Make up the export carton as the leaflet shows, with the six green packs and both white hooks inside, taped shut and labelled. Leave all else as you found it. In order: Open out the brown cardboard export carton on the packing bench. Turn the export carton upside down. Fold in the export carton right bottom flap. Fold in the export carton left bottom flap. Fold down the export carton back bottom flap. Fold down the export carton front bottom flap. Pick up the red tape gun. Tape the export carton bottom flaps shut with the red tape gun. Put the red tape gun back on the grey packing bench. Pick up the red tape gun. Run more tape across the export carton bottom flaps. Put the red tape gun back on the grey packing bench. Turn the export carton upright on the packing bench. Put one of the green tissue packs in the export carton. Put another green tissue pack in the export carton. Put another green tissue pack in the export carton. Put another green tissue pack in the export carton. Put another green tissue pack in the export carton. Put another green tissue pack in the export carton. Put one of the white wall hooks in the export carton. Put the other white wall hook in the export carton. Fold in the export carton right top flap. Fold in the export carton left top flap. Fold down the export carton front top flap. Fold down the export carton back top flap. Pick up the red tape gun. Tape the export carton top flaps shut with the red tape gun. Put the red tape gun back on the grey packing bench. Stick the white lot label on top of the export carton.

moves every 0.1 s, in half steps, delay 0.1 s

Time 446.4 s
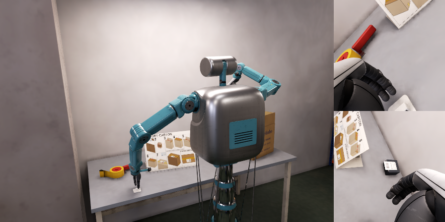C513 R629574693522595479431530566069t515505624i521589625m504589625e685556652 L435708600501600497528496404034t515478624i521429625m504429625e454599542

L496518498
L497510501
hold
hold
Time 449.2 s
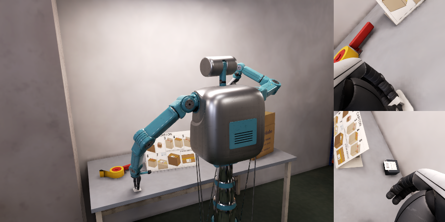C513 R629574693522595479431530566069t515505624i521589625m504589625e685556652 L435710600501600497528497404007t516464624i520442625m504443625e458604540

L498426499
L500408496
L502398496
L503394499498496499500
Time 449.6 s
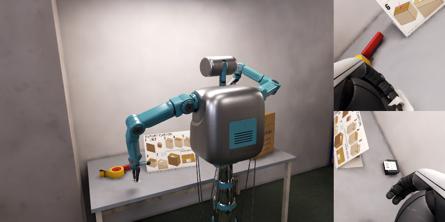C513 R629574693522595479431530566069t515505624i521589625m504589625e685556652 L434692600500600497528497404007t516464624i520442625m504443625e447585543

L504394502498492499500
L504394504499490497500
L506394505499488497500
L506392505501488498500
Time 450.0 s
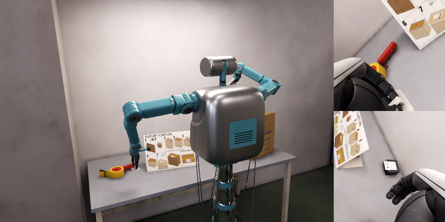C513 R629574693522595479431530566069t515505624i521589625m504589625e685556652 L435669601501600497534497406007t516464624i520442625m504443625e445566536

L506392505501488498500
L506392505500488500500
L505392507498488499500
L505392507499486497500
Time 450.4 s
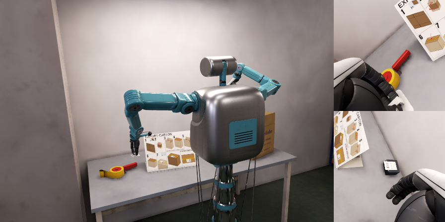C513 R629574693522595479431530566069t515505624i521589625m504589625e685556652 L436645602501600497543497410007t516464624i520442625m504443625e449549529

L505392507501486498500
L508392511500486500500t499490497i500506498
L516400521500486500500e532426507
L528412534500486500500
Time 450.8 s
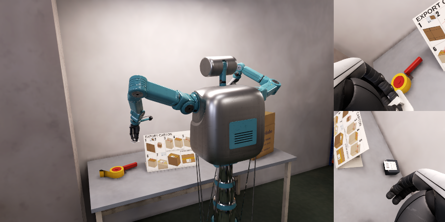C513 R629573693522595479431530566069t515505624i521589625m504589625e685556652 L438622604501600497552497415007t515464624i521442625m504443625e456532527

L539424551501484498500
L548434564501484498500
L555440570500484500500e477510542
L556440572500484500500
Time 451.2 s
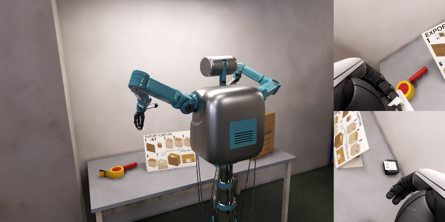C513 R629574693522595479431530566069t515505624i521589625m504589625e685556651 L447606616502600497562496421007t515464624i521442625m504443625e457525531

L554440571500484500500
L548442566502484501500
L539456551503490499500
L527470536503494499500
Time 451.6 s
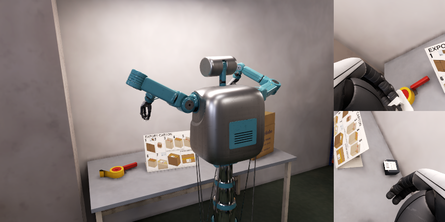C513 R628573693522595479431530566069t515505624i521589625m504589625e685556652 L458594630502600497571496429007t515464624i521442625m504443625e453524545

L515484519
hold
L499498502
hold
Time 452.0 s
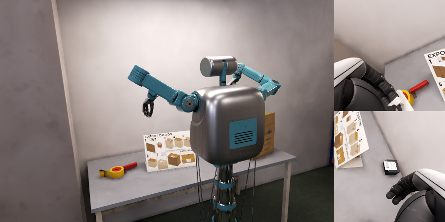C513 R629574693522595479431530566069t515505624i521589625m504589625e685556652 L461591634502600498572497431007t515464624i521442625m504443625e455519551

hold
B500497507
B500490519
B500483533
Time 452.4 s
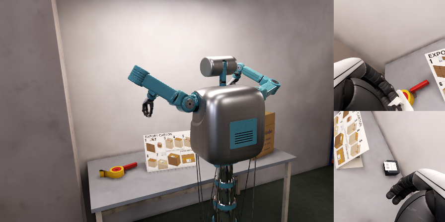C513 R627573694522595480430530565069t515505624i521589625m504589625e685556652 L460591632503600498573497432007t515464624i521442625m504443625e456520550

Lt501490497 B500477546
B500472557
B500468564
B500465569
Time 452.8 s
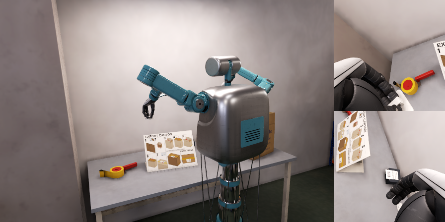C513 R619573705525595483421530553069t515505624i521589625m504589625e682556670 L463591618503600498582497443007t515464624i521442625m504443625e469520537

B500464571
B501465570
L500500500 B501468565
B500472557
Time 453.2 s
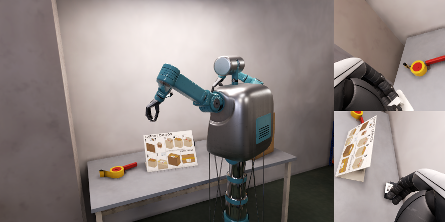C513 R604574717528595489411530535069t515505624i521589625m504589625e673556696 L470591598503600499593497463007t515464624i521442625m504443625e493520521

B500477547
B500483535
B500489522
B499495510
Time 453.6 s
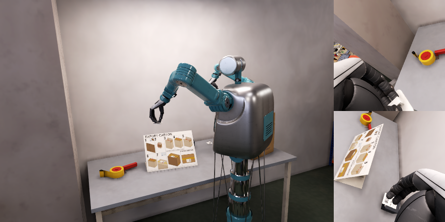C513 R593574722529595493407530523069t515505624i521589625m504589625e663556713 L477591587503600499597497475007t515464624i521442625m504443625e512520513

B497496509
B494491521
B490483537
B486476550
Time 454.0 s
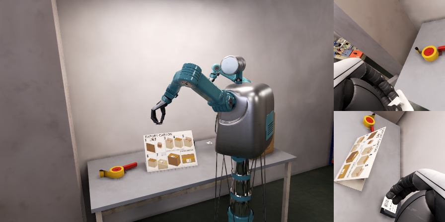C513 R589573722530595494406530518069t515505624i521589625m504589625e660556717 L480591581503600500598497480007t515464624i521442625m504443625e519520510

B484471559
B482467566
B482466570
B482466570
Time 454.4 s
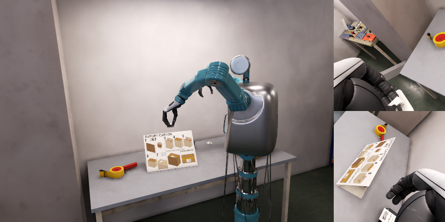C513 R579573722530595500405530500069t515505624i521589625m504589625e651556730 L498591563503600500600497499007t515464624i521442625m504443625e547520501

B483468567
B484471560
B486476551
B490482539
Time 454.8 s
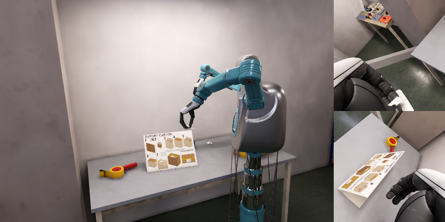C513 R568574721530595506407530481069t515505624i521589625m504589625e636556742 L521591549503600501598497519007t515464624i521442625m504443625e582520496

B494489525
B497495510
hold
L500500498500500498500
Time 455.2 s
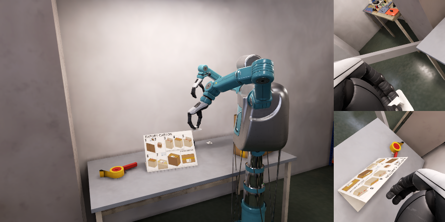C513 R565574719529595508408530475069t515505624i521589625m504589625e629556746 L528591545503600501597497525007t515464624i521442625m504443625e597520497

L500500500
hold
hold
hold
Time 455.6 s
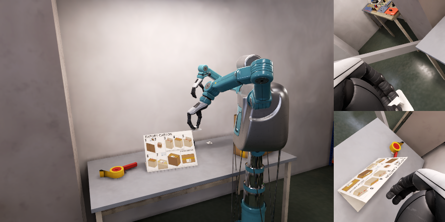C513 R565574719529595508408530475069t515505624i521589625m504589625e630556746 L528591545504600501597496525007t515464624i521442625m504443625e596519497

hold
R500502500 L500504500
R500512500e492522501 L500512500e498518496
R498528500e486546499 L500528500e497536494
R498542500e486558499 L498542500e496548494
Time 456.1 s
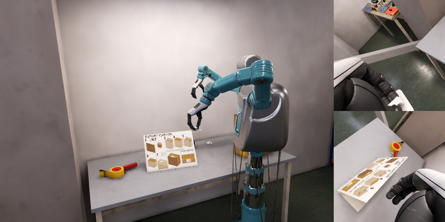C513 R565575719529595508408530475069t515505624i521589625m504589625e629557746 L528593545504600501597496525007t515464624i521442625m504443625e596521497

R498552500e492560501 L498550500e492552495
R500548500e494554501 L500546500e494548497
R500540500e492548501 L500540500e496544498
R500538500e492548501 L500538500e498544498
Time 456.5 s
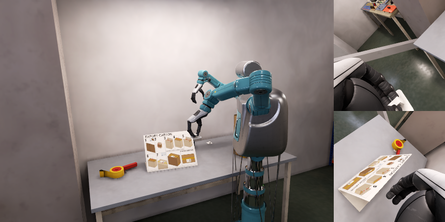C513 R564586719529595508408530475069t515505624i521589625m504589625e627570746 L528603545504600501597496525007t515464624i521442625m504443625e594531496

R500540500e492548501 L500540500e498546496
R500540500e492548501 L500540500e496546496
R500536500e490544501 L500536500e498544496
R500538500e490546501 L500538500e498544496
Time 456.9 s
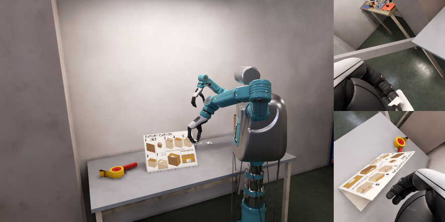C513 R564594719529595508408530475069t515505624i521589625m504589625e626580746 L528612545504600501597496525007t515464624i521442625m504443625e594541495

R500538500e490546501 L500538500e498546496
R500538500e490548501 L500538500e498548496
R500536500e488548501 L500536500e500548496
R502526500e484546499 L500526500e502546496
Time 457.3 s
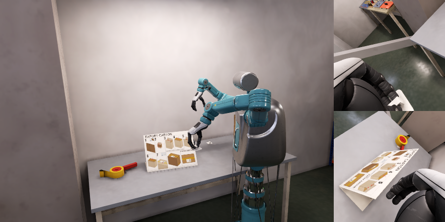C513 R564603719529595508408530475069t515505624i521589625m504589625e624591747 L528620545504600501597496525007t515464624i521442625m504443625e594551494

R502512500e486528499 L502512500e502528496
R502502500e494510499
hold
hold
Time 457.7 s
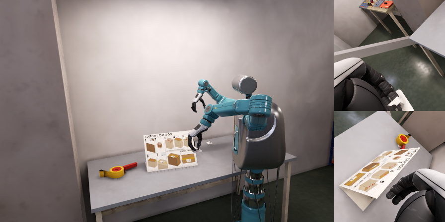C513 R565605719529595508408530475069t515505624i521589625m504589625e622597747 L528622545504600501597496525007t515464624i521442625m504443625e594557493

hold
R500502504500506500500t500502500i500499500m500498500
R505500512502512502500t500507500i500493500m500493500e516494505
R510500521502520504500t500512500i500488500m500488500e537484509
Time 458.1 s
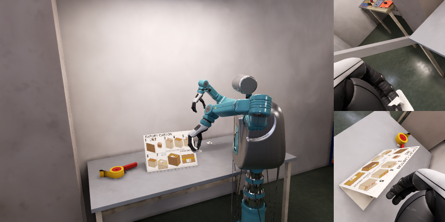C513 R565605720529595507407530478067t515506624i521588625m504587625e622597747 L528623545504600501597496525007t515464624i521442625m504443625e594557493

R513500529503528506500t500512500i500488500m500488500 Lt502490497
R515500533503532506500t500511500i500489500m500490500
R515500535505534506500t500503500i500495500m500495500
R515502537505536506500t500502500i500497500m500497500
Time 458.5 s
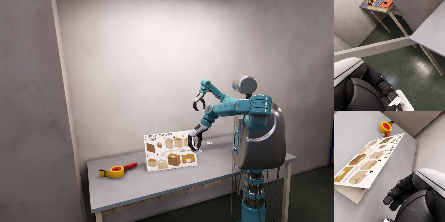C513 R568605726527596503404527498039t515520624i521573626m504573625e630594748 L528622545504600501597496525007t516465624i521442625m504443625e594557493

R518508541503536506500t500499500m499500500
R522522546503534506500t500504499i500496499m500498499
R525540554504532506500t500502500i500499500m500499500
R528556564504532504500t500503500i500498500
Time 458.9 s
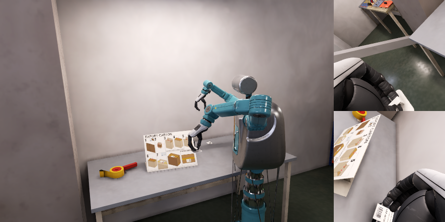C513 R571608735523597499406522524034t515521624i521570625m504571625e641593749 L528623545504600501597496525007t516465624i521442625m504443625e594557493

R530568570502532504500t500506499i500496499m500498500
R530574570503530506500t500500501i500501500m500500501
R532574570504530506500t500498500m500501500
R532574571505530506500
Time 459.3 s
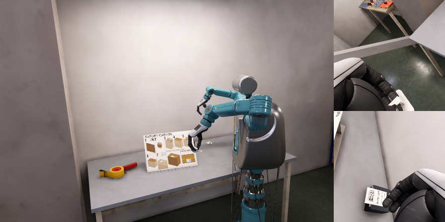C513 R577623750519598496413519546031t515524624i521569625m504571625e659586747 L528622545504600501597496525007t516465624i521442625m504443625e594557493

R530574572504530506500t500499500
R530574572503530506500
R532574572503530506500
R532574571504530506500 Lt500490497
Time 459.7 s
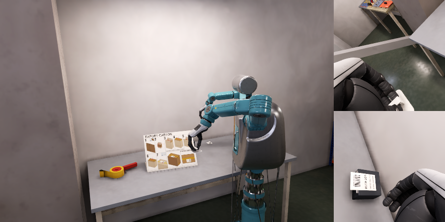C513 R584639766515599494425515565034t515522624i521571625m504572625e667582743 L528623545504600501597496525007t516465624i521442625m504443625e594557493

R532576571504530506500
R530576570505530506500
R530574570505530506500
R530574570504530504500
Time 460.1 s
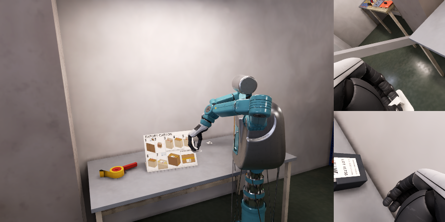C513 R590655781509599494441510580034t515522624i521571625m504572625e667581743 L528623545504600501597496525007t516465624i521442625m504443625e594557493

R530574572504530504500
R530576572505530506500
R530574570504530506500
R528572566504528504500
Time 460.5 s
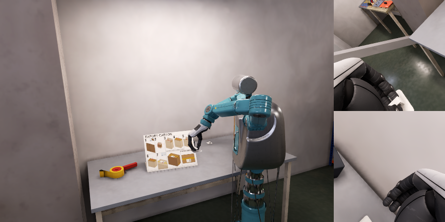C513 R597671796505600495460507592034t515522624i521571625m504572625e662586746 L528623545504600501597496525007t516465624i521442625m504443625e594557493

R525566560504526504500
R518550547502520504500
R511532531502514504500
R505516514
